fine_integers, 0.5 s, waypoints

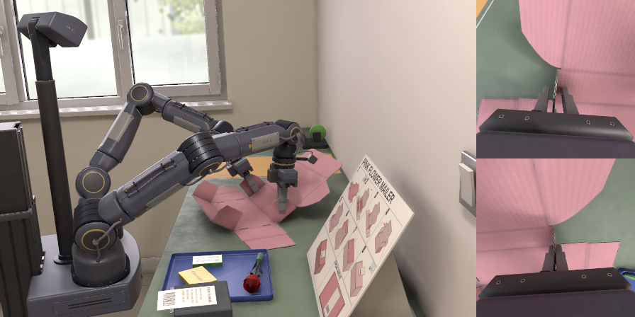R 598 -140 57, -10 0 -100, 3 -100 0, 2. L 593 130 39, 46 0 -89, 2 -100 0, 24. Base. Camera 92 -1599 602, 25 94 -25, 96 -27 -5
59829,-13979,5680,31355,407,-1556,194,59290,13042,3937,-30537,-269,-7357,2413,0,0,0

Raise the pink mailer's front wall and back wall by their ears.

59458,-14014,5726,31352,398,-497,0,52886,12975,7122,-30391,-470,-7720,2413,4,4,1
